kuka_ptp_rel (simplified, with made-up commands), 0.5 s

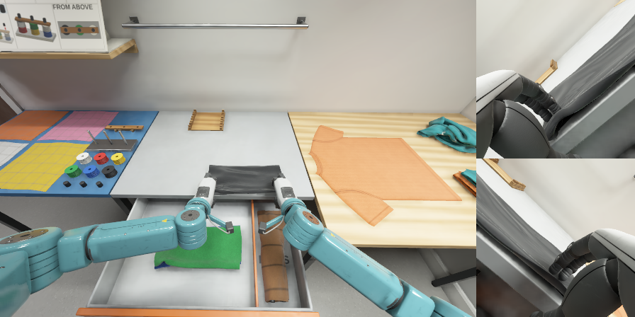R joints 26 27 -49 110 -24 -63 63, 541 -131 759, 45 -1 -90, 90 -1 45, 53, tips 15 15 124, 21 81 125, 4 84 125. L joints 55 30 -85 107 -17 -76 90, 542 90 759, 44 0 -90, -90 0 -44, 56, tips 15 -13 124, 21 -84 125, 4 -85 125. Torso joints 235. Base. Head 0 45. Camera 180 0 1292, 71 0 -71, 0 -100 0

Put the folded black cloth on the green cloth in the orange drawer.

R: PTP_REL {A1 -8.64, A2 -1.75, A3 -0.30, A4 -6.61, A5 -33.98, A6 10.82, A7 21.67}
R: GRIP(42.9)
R: SET_thumb({thumb_x 0.2, thumb_y 3.2, thumb_z 0.1})
R: SET_index({index_x 0.0, index_y -4.6, index_z 0.1})
R: SET_middle({middle_x 0.2, middle_y -2.3, middle_z 0.3})
L: PTP_REL {A1 -6.64, A2 -1.79, A3 -4.80, A4 -6.61, A5 -27.46, A6 -1.30, A7 12.67}
L: GRIP(44.9)
L: SET_thumb({thumb_x -0.1, thumb_y -3.7, thumb_z 0.0})
L: SET_index({index_x 0.1, index_y 4.6, index_z -0.1})
L: SET_middle({middle_x 0.2, middle_y 2.3, middle_z 0.1})
